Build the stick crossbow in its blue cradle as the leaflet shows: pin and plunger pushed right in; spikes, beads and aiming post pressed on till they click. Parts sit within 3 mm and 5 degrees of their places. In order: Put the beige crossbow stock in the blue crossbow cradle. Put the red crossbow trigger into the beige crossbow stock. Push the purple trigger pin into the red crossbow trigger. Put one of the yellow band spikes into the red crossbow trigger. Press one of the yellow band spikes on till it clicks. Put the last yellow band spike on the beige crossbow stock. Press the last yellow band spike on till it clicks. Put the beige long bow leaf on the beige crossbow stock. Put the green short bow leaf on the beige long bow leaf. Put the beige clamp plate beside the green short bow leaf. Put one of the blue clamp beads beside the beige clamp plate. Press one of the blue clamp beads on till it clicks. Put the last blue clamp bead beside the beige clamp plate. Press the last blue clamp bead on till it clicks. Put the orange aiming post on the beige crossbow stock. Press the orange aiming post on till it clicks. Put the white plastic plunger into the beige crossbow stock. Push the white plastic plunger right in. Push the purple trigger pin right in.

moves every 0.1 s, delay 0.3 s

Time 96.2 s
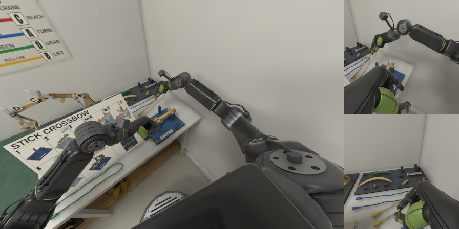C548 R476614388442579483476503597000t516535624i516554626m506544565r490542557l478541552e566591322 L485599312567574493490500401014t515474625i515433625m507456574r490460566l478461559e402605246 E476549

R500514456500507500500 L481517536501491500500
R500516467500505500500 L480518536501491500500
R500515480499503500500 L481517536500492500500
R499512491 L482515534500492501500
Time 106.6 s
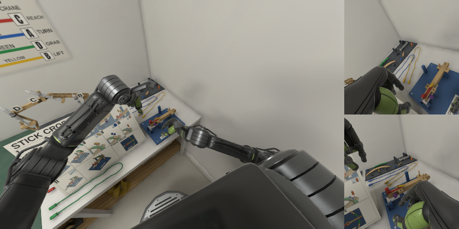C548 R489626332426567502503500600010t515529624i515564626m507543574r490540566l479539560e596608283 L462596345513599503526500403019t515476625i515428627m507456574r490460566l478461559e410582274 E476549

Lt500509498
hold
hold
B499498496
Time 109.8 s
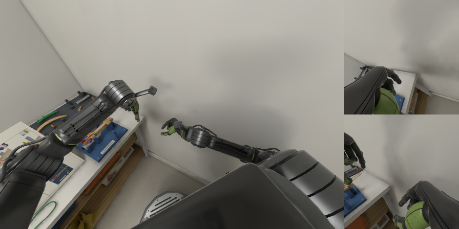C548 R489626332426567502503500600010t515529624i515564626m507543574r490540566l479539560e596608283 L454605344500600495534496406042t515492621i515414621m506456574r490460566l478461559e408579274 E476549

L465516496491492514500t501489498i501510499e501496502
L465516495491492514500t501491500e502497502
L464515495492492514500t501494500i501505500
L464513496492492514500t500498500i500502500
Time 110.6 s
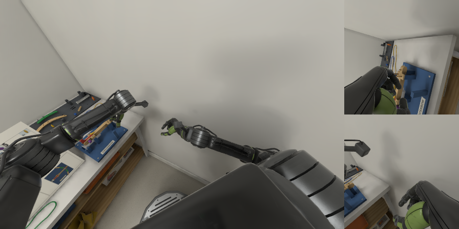C548 R489626332426567502503500600010t515529624i515564626m507543574r490540566l479539560e596608283 L423620340465587465560492420010t517471606i517435607m506456574r490460566l478461559e408574276 E476549

L462503495491493514500t500499500i500501500m499500500r500500501l501500500
L464500495492493513500t501495499i501505498m500500499r500500499l500500499
L468499495493495512500t499501502i499496502m500500502r500500501l500500501
L474500494495496509500t500501501
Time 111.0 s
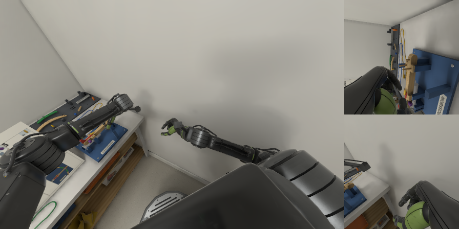C548 R489626332426567502503500600010t515529624i515564626m507543574r490540566l479539560e596608283 L407623338452572449570495428006t518469605i518440606m506456573r490459565l479461558e410574278 E476549

L481505493497498505500e500500500
L486511492
L490511494
L494508496
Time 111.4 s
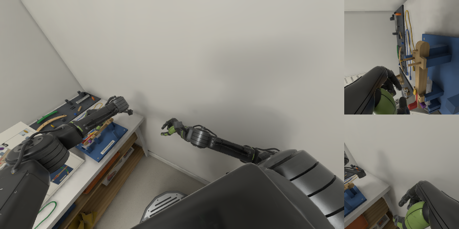C548 R489626332426567502503500600010t515529624i515564626m507543574r490540566l479539560e596608283 L394623335447558438576500435007t518469606i518437608m506456574r490460566l479461559e413574279 E476549

L497503497
hold
hold
hold
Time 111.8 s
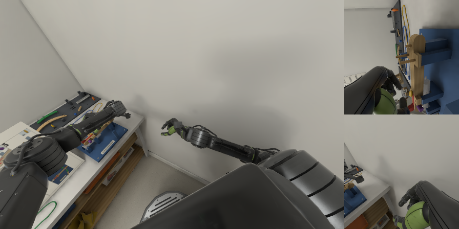C548 R489626332426567502503500600010t515529624i515564626m507543574r490540566l479539560e596608283 L390627334446558438575500434008t518470606i518436608m506456575r490460566l479461559e412576278 E476549

L499501498
L498503497
L498505497500501500500
L498506497
L499506497
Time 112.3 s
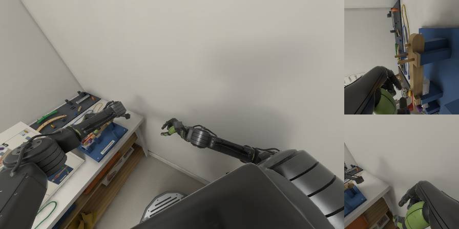C548 R489626332426567502503500600010t515529624i515564626m507543574r490540566l479539560e596608283 L390628333446558438575500434008t518470606i518436608m506456575r490460566l479461559e411576277 E476549

L499505497
L500504497
L499503498
hold
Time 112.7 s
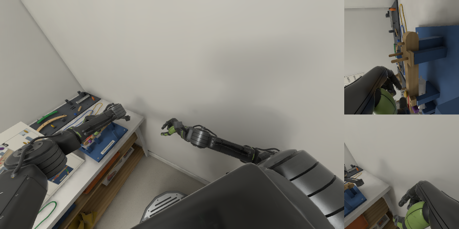C548 R489626332426567502503500600010t515529624i515564626m507543574r490540566l479539560e596608283 L389631332446557439575500434008t518470606i518436608m506456575r490460566l479461559e411577277 E476549

hold
L500499498
hold
Lt500495500i501505500
L500500499
Li501505500
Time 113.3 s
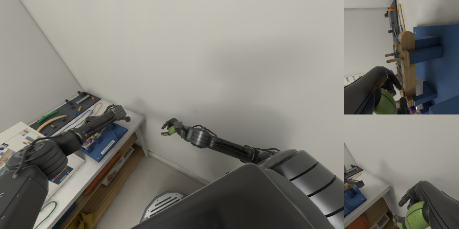C548 R489626332426567502503500600010t515529624i515564626m507543574r490540566l479539560e596608283 L389632332446557439575500434008t518470606i518436608m506456575r490460566l479461559e411578276 E476549

L500500498i500505500
Li500501500
Lt500499500
Lt500498500i500499499
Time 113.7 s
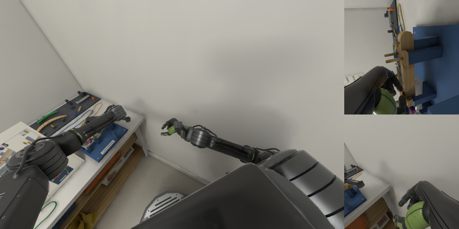C548 R489626332426567502503500600010t515529624i515564626m507543574r490540566l479539560e596608283 L389633332446558439575500434001t518465606i519441608m506456575r490460566l479461559e411578276 E476549

Lt500497500
hold
Lt500497500
Lt500501499i500502499m500500499
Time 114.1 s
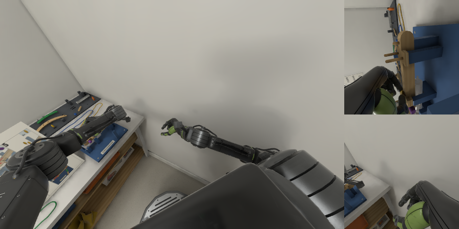C548 R489626332426567502503500600010t515529624i515564626m507543574r490540566l479539560e596608283 L389633332446558439575500434000t517463606i518441608m506456575r490460566l479461559e411578276 E476549

Li500503499m500500497r500500498l500500498
Lt501500499r500500497
L500499499m500500497l500500497
Lm500500497r500500497
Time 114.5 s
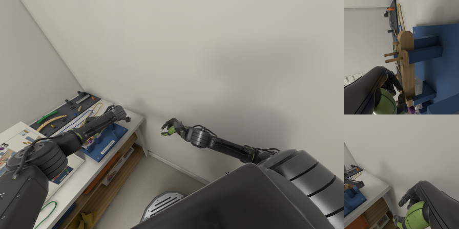C548 R489626332426567502503500600010t515529624i515564626m507543574r490540566l479539560e596608283 L389633332446558439575500434000t517462606i518441608m506456574r490460566l479461559e411579276 E476549

L500498499t500499500m500500497r500499498l500499498
L500497499
L500496499
L500496498r500500499
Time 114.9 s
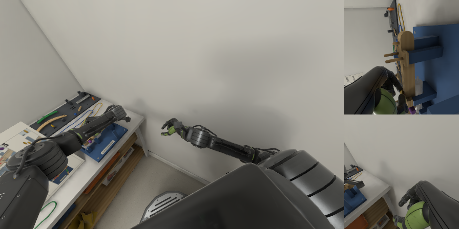C548 R489626332426567502503500600010t515529624i515564626m507543574r490540566l479539560e596608283 L389633332446558439575500434000t518463605i518442608m506456570r490460562l478461556e411578276 E476549

hold
hold
L499499499
hold
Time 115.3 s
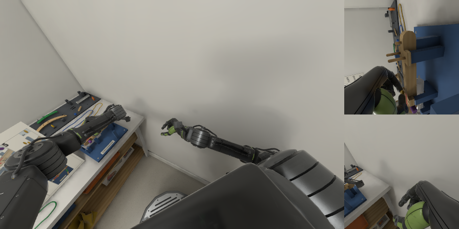C548 R489626332426567502503500600010t515529624i515564626m507543574r490540566l479539560e596608283 L389632332446558439575500434000t518463606i518443607m506456569r490459561l478460555e411578276 E476549

hold
L500497499501501500500
L500495499502501499500
L498492498505500496500
R499499498 L498491497509500492500
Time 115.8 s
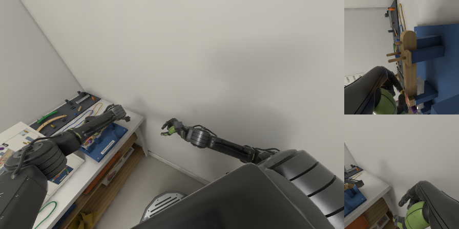C548 R489626332426567502503500600010t515529624i515564626m507543574r490540566l479539560e596608283 L389632332446558439575500434000t518463606i518443607m506456569r490459560l478460555e411578276 E476549

R497501492500498500500 L497491497511500489500
R492503485500496500500 L497492497513500487500
R485506475500493500500 L497494497513500487500
R477509467500491501500 L497496497513500488500e477497480
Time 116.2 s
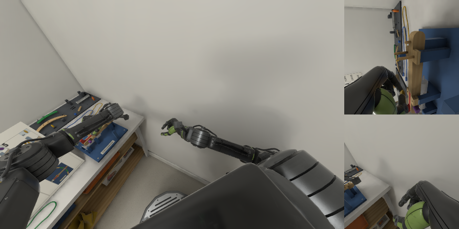C548 R489626332426567502503500600010t515529624i515564626m507543574r490540566l479539560e596608283 L389629332449565444574501433000t518463606i518443607m506456569r490459560l478460555e405576273 E476549

R470509466500489501500 L497497497513500488500
R464508468500488501500 L497497497514501487500
R459505472500488501500e470514508 L498498498514501487500
R456504476499488501500 L497499498513500487500
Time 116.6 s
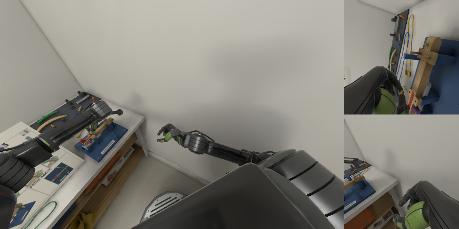C548 R483629322426567495494500600010t515529624i515564626m507543574r490540566l479539560e593612281 L389628332462583459574500432000t518463606i518443607m506456569r490459560l478460555e395575265 E476549

R454502482499488501500 L498499498513500487500
R454500487500488501500 L498500497513500487500
R454498493500488501500 L498500497513500487500
R454496500500488500500 L498500498514500488500
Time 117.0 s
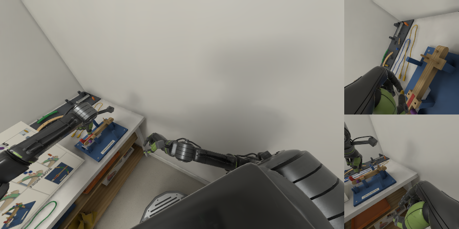C548 R466632310427565481476501597010t515529624i515564626m507543574r490540566l479539560e581618283 L388627332479595478573500432000t518463606i518443607m506456569r490459560l478460555e387576255 E476549

R454494506500488500500 L499500498514501488500
R455493512500488501500e460485536 L499501498513501487500
R456492517499488501500e461478538 L498501498513500487500e491501474
R457490522499488501500 L499501498514500488500
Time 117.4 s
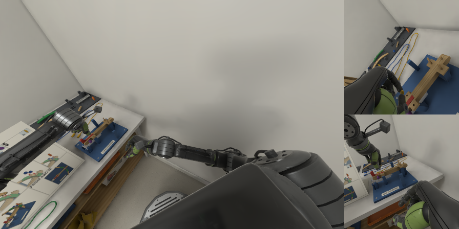C548 R445632306431565468459501591010t515529624i515564626m507543574r490540566l479539560e563621292 L388628333498600498573500431000t518463606i518443607m506456569r490459560l478460555e381578244 E476549

R459488526500488501500 L499500498514501488500
R462486529500488501500 L499501498513501487500
R465483532500489501500 L499501498513500487500
R469482533500489501500 L499501498513500488500
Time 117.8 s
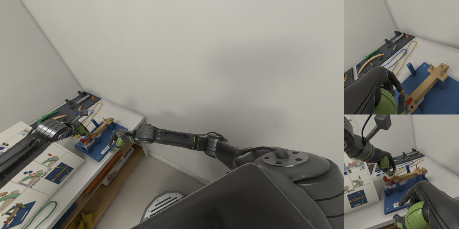C548 R426630312437564455443501582010t515529624i515564626m507543574r490540566l479539560e545612307 L388629333516597518572500431000t518463606i518443607m506456569r490459560l478460555e378579232 E476549

R475482530500489501500 L500501498511500490500
R481482526500491501500 L500500499508500493500
R489485519500493501500
R496490512500495501500 L502499499501500499500
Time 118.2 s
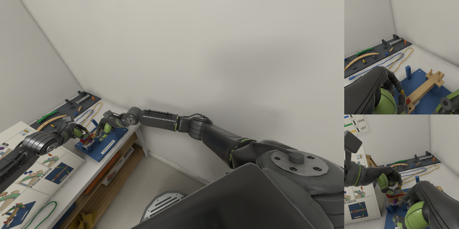C548 R410624325446563444429501570010t515529624i515564626m507543574r490540566l479539560e528596318 L388629333534587535571501430000t518463606i518443607m506456569r490459560l478460555e376581222 E476549

R500495505
R501498501
hold
hold
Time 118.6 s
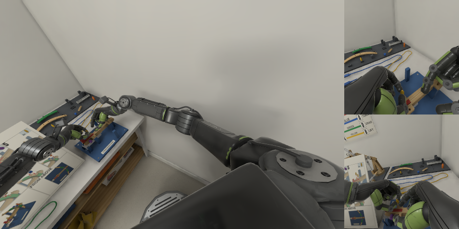C548 R404618333452562438421500561010t515529624i515564626m507543574r490540566l479539560e517589319 L388630333540582542571501430000t518463606i518443607m506456569r490459560l478460555e377582220 E476549

hold
hold
R503499499
R504499499 L503498500
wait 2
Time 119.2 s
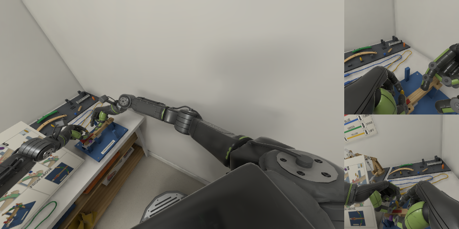C548 R404618334452562438421500561010t515529624i515564626m507543574r490540566l479539560e516588318 L388630333540582541571501430000t518463606i518443607m506456569r490459560l478460555e377582219 E476549

hold
L500500499
L500502498
L500502498
L500502499
